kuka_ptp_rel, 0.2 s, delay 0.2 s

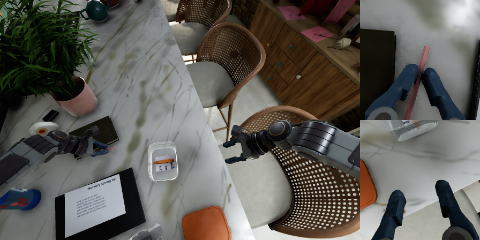R joints 139 51 30 113 26 -35 74, 379 -185 165, 5 58 -82, 100 -8 0, 40. L joints 111 43 27 76 15 -42 66, 470 296 49, 13 -49 -86, -97 -24 0, 6. Torso joints 554. Base. Camera 226 -5 680, 49 -4 -87, -8 -100 0

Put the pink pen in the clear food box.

L: PTP_REL {A1 3.44, A2 2.44, A3 3.87, A4 11.08, A5 1.58, A6 10.62, A7 10.15}
L: GRIP(0.0)
